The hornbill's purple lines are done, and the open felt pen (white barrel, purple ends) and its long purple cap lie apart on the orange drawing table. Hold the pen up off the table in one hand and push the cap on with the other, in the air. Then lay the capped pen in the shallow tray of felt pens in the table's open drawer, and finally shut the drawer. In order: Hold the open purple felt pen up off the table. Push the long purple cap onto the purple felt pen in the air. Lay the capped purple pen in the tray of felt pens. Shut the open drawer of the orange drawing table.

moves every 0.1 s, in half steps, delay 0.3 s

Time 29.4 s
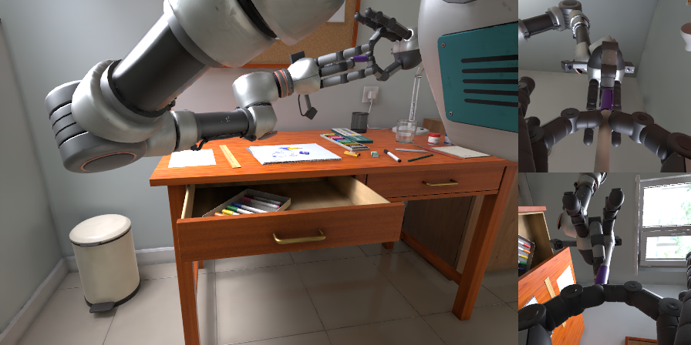C519 R562491426403517483483402497000t500492627i523587641m500503628r477587641e699490408 L552494424594471517482500598004t500513629i523422645m500491631r477422645e447519346

Ri500499500r500499500
Ri500497501r500497501
R500500500i500495503r500495503 L500500500
Ri500495503r500495503
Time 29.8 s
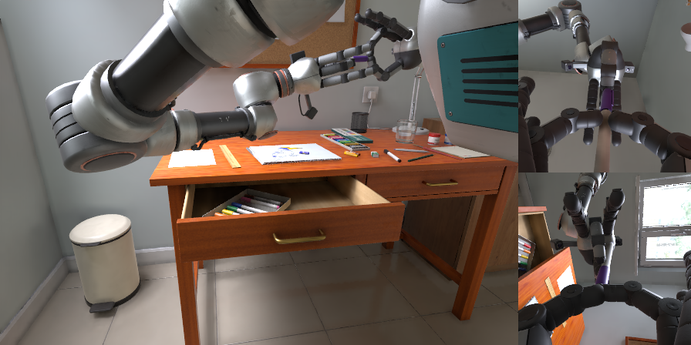C519 R562491426403517483483402497000t500492627i523585642m500503629r477585642e699490408 L552494424594472517482500598004t500513629i523422645m500491631r477422645e447519346

Rt500512490i500496502m500478482r500496502
Ri500499500m500479482r500499500
Rt500511490m500480482
Ri500499500r500499500
R503500501499500503500t500507492i500502499m500485486r500502499 Lt500487491i500503501m500520485r500504502
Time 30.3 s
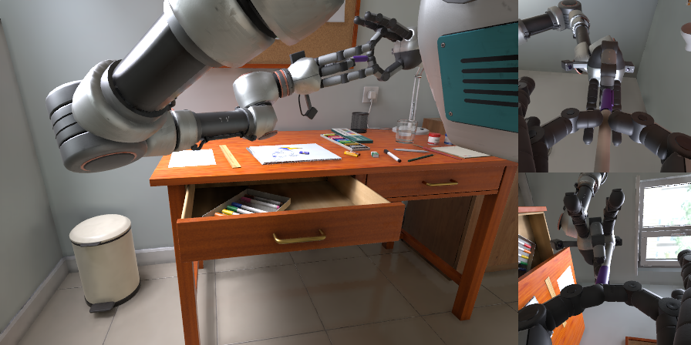C519 R562491426403517483483402497000t500492627i523579645m500503628r477579645e699490408 L552494424594471517483500598004t500513629i523422645m500491631r477422645e447519346

R507502502498500507500t500497498i500512494m500500496r500512494 Lt500491493i500504501m500515489r500506503
R507504502498500511500t500486502i500519488m500516502r500519488 Lt500492495i500503501m500512492r500503502
R504504501499498515500t500483504i500517488m500522505r500517488 Li500500499r500499500
R500504500497498516500t500487503i500513490m500517504r500513490 Li500498499
R493502498496500514500t500494502m500508502
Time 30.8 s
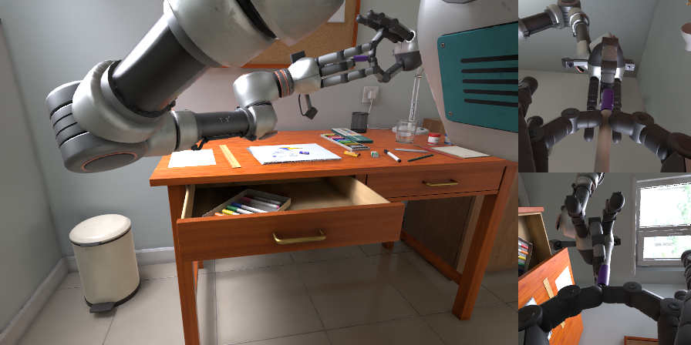C519 R563491426402514483486401498000t500489625i523586641m500504626r477586641e700492407 L552494424594471517483500598004t500513629i523426646m500491631r477426647e447519346

R486500496498500511500t500499500m500501500 Li500498499r500498499
R482498496499500509500t500501500m500499500
R482498498t500502500
R486500496t500502501m500498500
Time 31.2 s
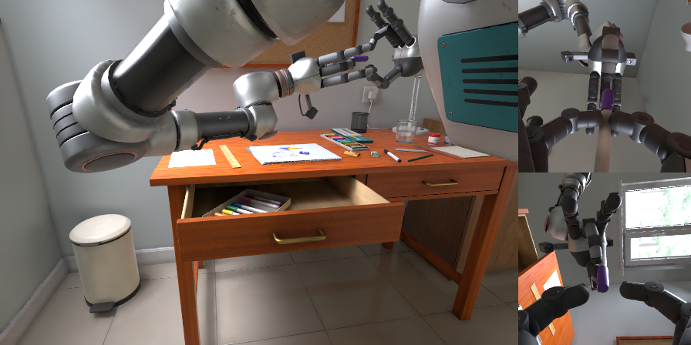C519 R562492426402503482497400500028t500476628i523602629m500522631r477602629e699501405 L552494424594471517483500598004t500513630i523424646m500491631r477425646e447519346

R491500499
hold
Rt500501500m500499500
hold
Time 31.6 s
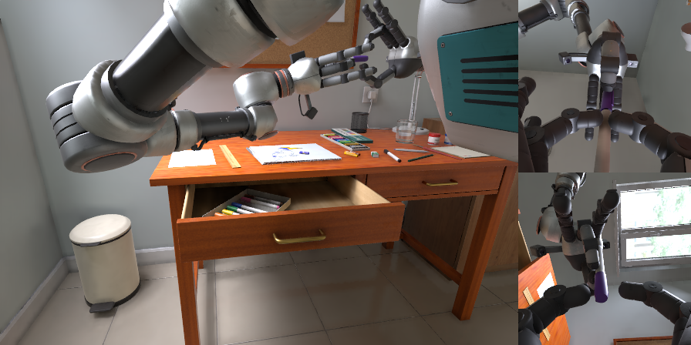C519 R559491425402500482500400500025t500478629i523603629m500520631r477603629e695503406 L552494424594471517483500598004t500513630i523423645m500491631r477423646e447519346

Rt500499500
Rt500504500m500495500
R499500498
R497500499t500505500m500495500
R496500499t500504500m500495500
Rt500498500m500495500
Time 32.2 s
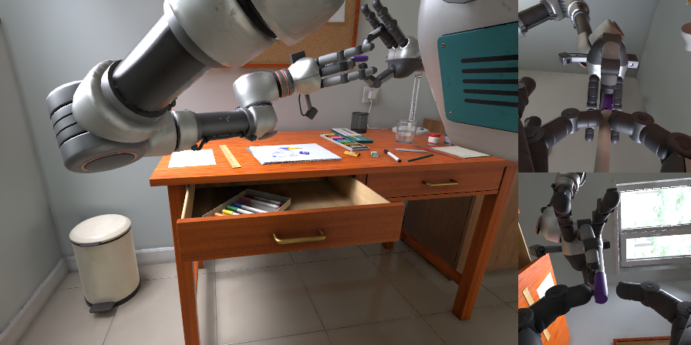C519 R558491425402500482500400500018t500480629i523603629m500516631r477603629e695503406 L552494424594471517483500598004t500513630i523423645m500491631r477423646e447519346

R497500499m500495500
Rm500495500
R503500501t500501500m500499500
R507500502t500508497i500498501m500490494r500498501
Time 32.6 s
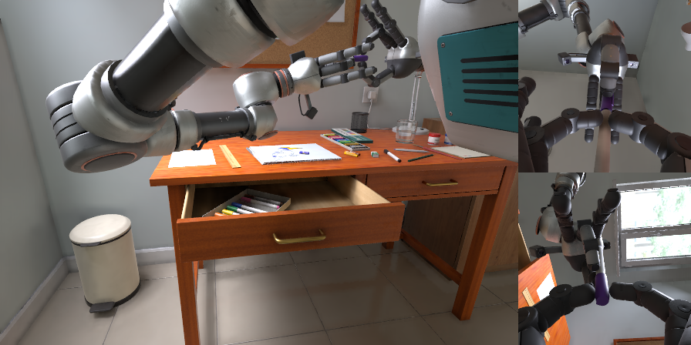C519 R558491425402500482500400500012t500482629i523603629m500512631r477603629e695503406 L552494424594471517483500598004t500513630i523423645m500491631r477423646e447519346

R507500502t500513493i500495504m500484488r500495504
R507500502t500510494i500494505m500486490r500494505
R507500502t500510494i500494505m500486490r500494505 Li500499500
Rt500511494i500494505m500483488r500494505 Lt500490493m500515489
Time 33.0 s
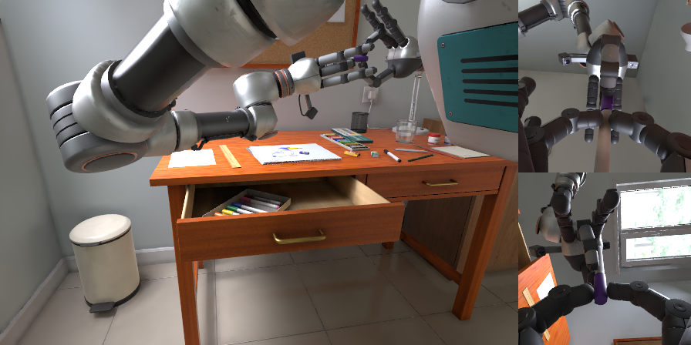C519 R559491425402500482500400500009t500482629i523601631m500509630r477601631e695503406 L552494424594471517483500598004t500513630i523423645m500491631r477423646e447519346

Rt500513492i500493505m500481486r500493505 Lt500489492m500517487
Rt500514491i500493504m500479484r500493504 Lt500487491m500520485
Rt500515490i500493504m500477481r500493504 Lt500486490m500522483
Ri500493504r500493504 Lt500485489m500523482
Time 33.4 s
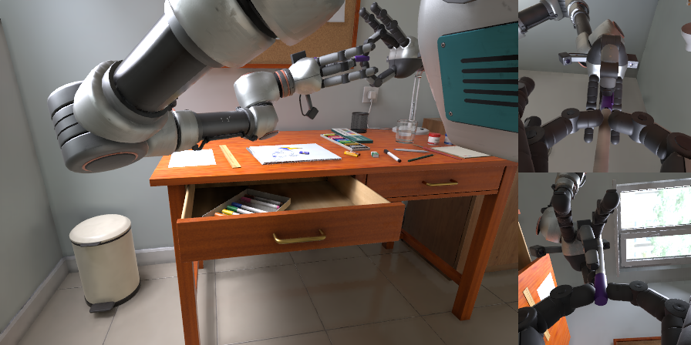C519 R559491425402500482500400500008t500483629i523594636m500509630r477594636e696504406 L552494424594471517483500598004t500513630i523422645m500491631r477423646e448519346

Rt500518490i500493504m500474481r500493504 L496500499t500492495m500512492
R501500502i500493504r500493504 L494500500499500503500t500500499m500500501
L491500499499500504500t500501500m500499500
R500500500501500497500t500517489i500496502m500473479r500496502e504482505 L493500498499500504500t500502500m500498500
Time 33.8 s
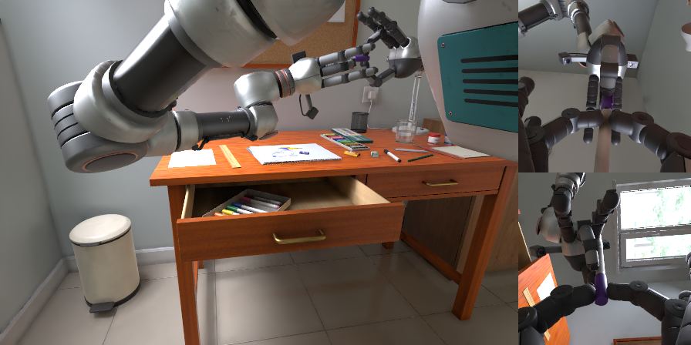C519 R559491425402500482500400500008t500483628i523585641m500509630r477585641e696504406 L552494424594471517483500598003t500513630i523422645m500491631r477423646e448519346

R499498498501500491500e506462511 L493500498498500511500t500503500m500497499
R497494499504500482500 L490502497497500527500t500504500m500496499
R496490499505500471500 L488504496494500542500t500507500i500489494m500492500r500488494
R496488499506500462500 L484504497489500555500t500505500i500483491m500493500r500484491
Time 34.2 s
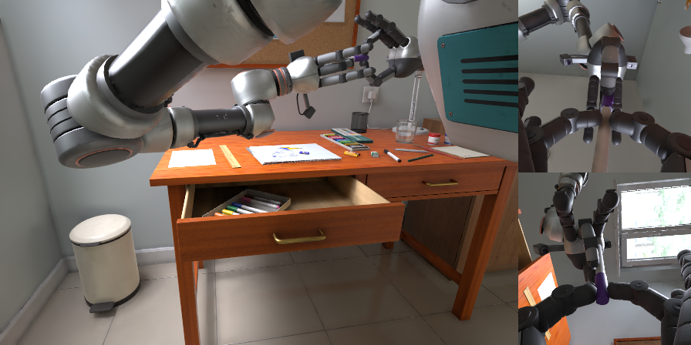C519 R559491425402501482499400500007t500484629i523579645m500509631r477579645e696502406 L551494423595475517483500598006t500514629i523422645m500490632r477423646e446517346

R493488498508500457500 L484506497487500561500r500485491
R491486499509500452500 L487508498486502568500i500488491r500487491
R491488499509500452500 L489512499486502570500i500491493r500489492
R491490499508502455500e457410517 L492512501488500568500i500493494r500492494
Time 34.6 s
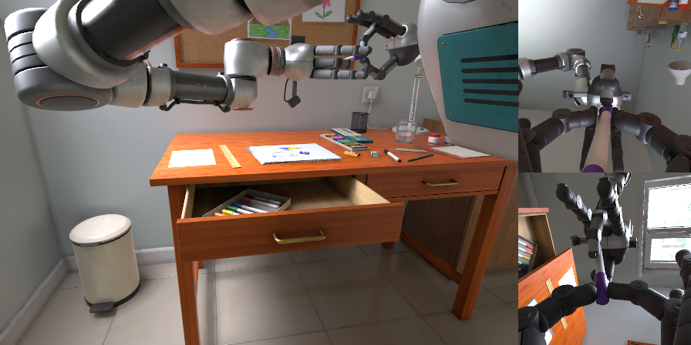C519 R558490425405525482475403496007t500484629i523578645m500509631r477578645e696485411 L548496423598509518482500598019t500519629i523410639m500483631r477411640e439499347

R493490498508502461500 L496510501489500559500
R493492498506500468500 L498508501491500548500i500499499m500501500r500498498
R496496499504500480500 L500504500494500532500
hold
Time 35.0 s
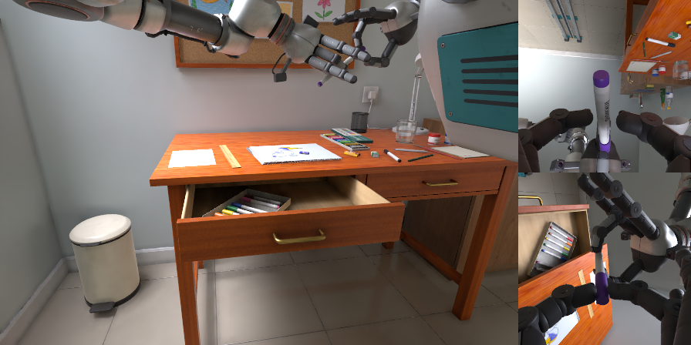C519 R556488425419557486444418490007t500484629i523578645m500509631r477578645e689464415 L546500422582556514483500598021t500520629i523399631m500481631r477399631e438471355

Li500496497
hold
Lt500499500i500498498m500501500
Rt500514491i500499500m500476482r500499500 L500500500501500497500t500495500m500505500
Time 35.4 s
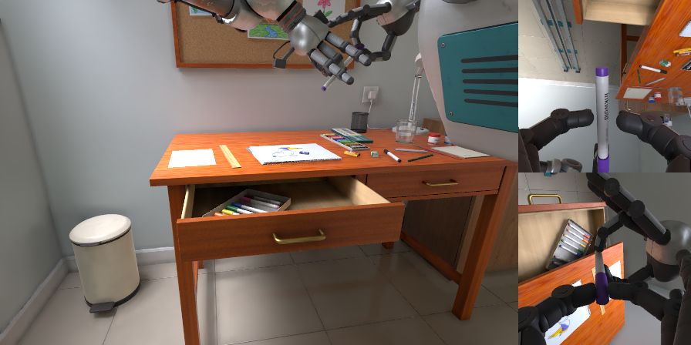C519 R556488425427567487434425489007t500484629i523578645m500509631r477578645e683457417 L546501422570571512482501598020t500520629i523399631m500482631r477398629e443459360

R497500499499500498500t500513492m500479484 L500500500502500493500m500505500
Rt500512493m500480486 L500500500501500491500t500495500m500506500
Rt500511493m500481487 Lt500496500m500506500
R500498500501500497500t500510494m500482488 L500500500501500497500t500496500m500506500
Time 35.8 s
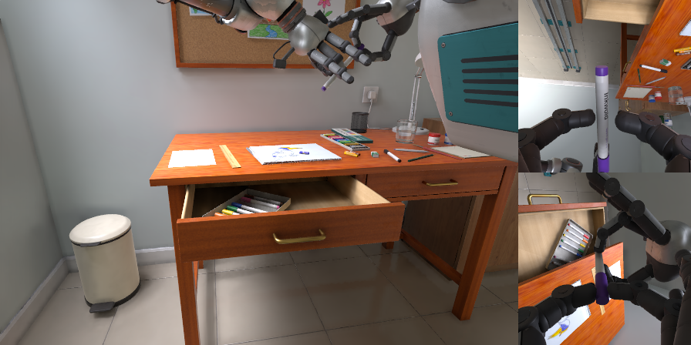C519 R556488425427567487434425489007t500484629i523578645m500509631r477578645e683457417 L546501422571570512482500598015t500518629i523397629m500485631r477398629e442459360

R500498500m500483488 Lt500496499m500501499
Rt500509495m500484489 L500500500499500498500t500499498i500501501m500504497r500501501
Lt500496496i500505505m500510494r500505504
Lt500493495i500506505m500515491r500506505
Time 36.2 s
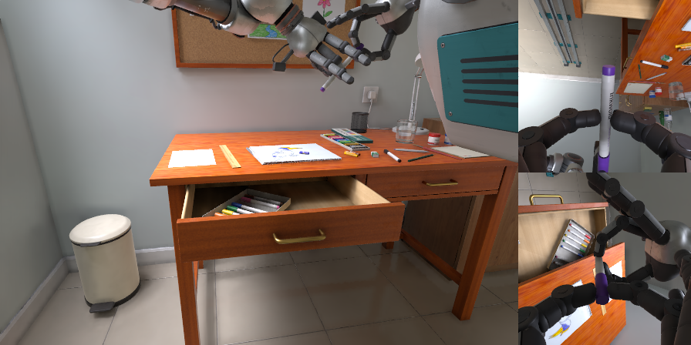C519 R556487425428568487433427489008t500484629i523577645m500509631r477577645e682456417 L546501422573567513482500598007t500514630i523397629m500489632r477398629e441462359

Lt500493495i500506505r500506505
Lt500491495i500506505m500514492r500506505
Rm500485490 Li500506505r500506505
Rt500508495 Li500507505r500507505
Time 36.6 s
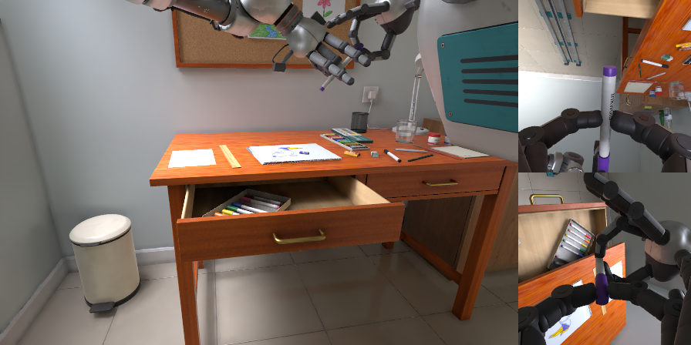C519 R555487425428568487433427489008t500484629i523577645m500509631r477577645e682456417 L546501422573567513482501598004t500514629i523402633m500491630r477402633e441462359

Rt500504498m500492496 Lr500506504
Rt500499500m500499500
R503500501499500503500m500501500 L500500500501500502500i500503502r500504502
Rt500499500m500502500 Li500504502r500504502
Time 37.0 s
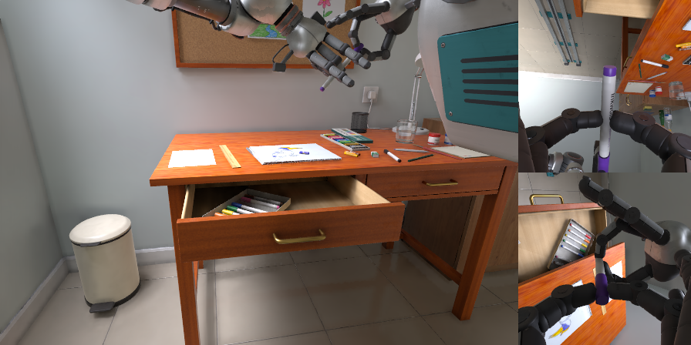C519 R555487425428568487433427489008t500484629i523577645m500509631r477577645e682456417 L546501422573567513482501598004t500513629i523409639m500491630r477410639e441462359

R511492501t500498499m500502499 L496506499499500503500
R522480501t500497499m500503499 L484518497r500504502
R523496492494512496500t500494499i500511494m500509499r500511494 L469530496501504504500i500504502r500504502e490504484
R516534478488528489500t500497500i500514492m500507500r500514492 L456540496501508510500e491508486
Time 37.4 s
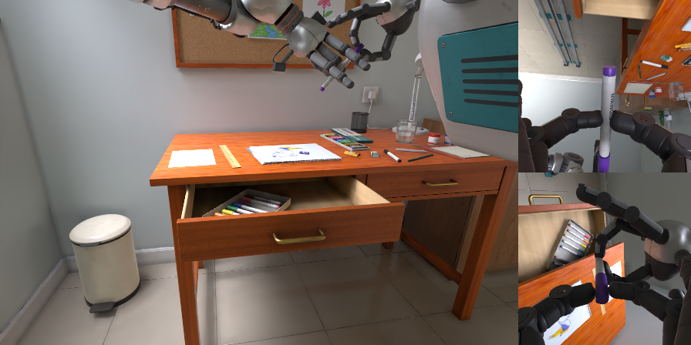C519 R556487425427567487434426489012t500482630i523577645m500511632r477577645e682456417 L546501422573567513482500598004t500513629i523414642m500492630r477415642e441461359

R502572463481542483500t500499500i500514492r500514492 L442550499503512520500i500504502r500504502e495506491
R493600454478550480500i500512492r500512492 L430558501502520529500e499496498
R487614450476552481500t500501500i500510493r500510493 L421562504502524535500i500503501
R486616448476554481500i500508494r500508494 L417564505503526539500
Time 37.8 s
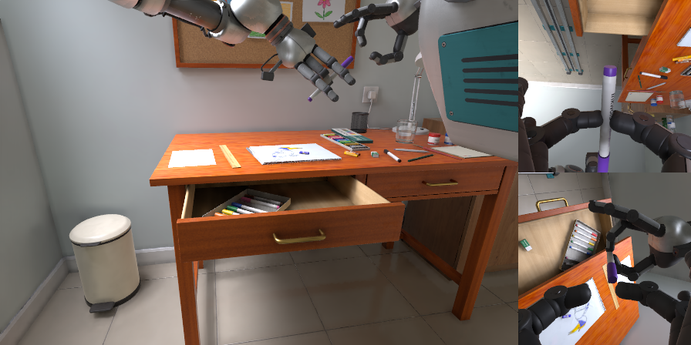C519 R560491422429570493429429504023t500478629i523588640m500518631r477588640e686454415 L538509422569572510486499599004t500513629i523418643m500492630r477419644e440463356

R486616448476554479500i500506495r500506495 L417566503504526541500i500503501r500501500
R484614448476554479500i500504497m500500499r500504497 L418566503504528541500
R484616448476554481500 L416566502504528541500
R484616448478554480500 L416566502504526543500e508490512
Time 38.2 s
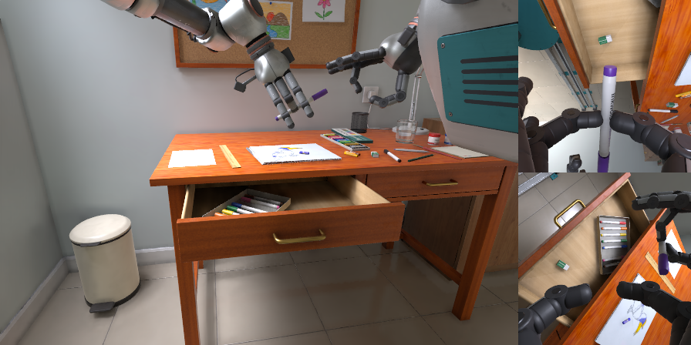C519 R558516411441581505429445544023t500479629i523599632m500519631r477599632e678458419 L520523422549587501506495600004t500513629i523421645m500492630r477421645e440462356

R489610443478550480500 L418568503504526543500e512488517
R494604432481544483500 L418568503504528541500e512490517
R501592417487530487500 L420570502505526539500
R510576399494516494500e446578485 L429576501504524537500
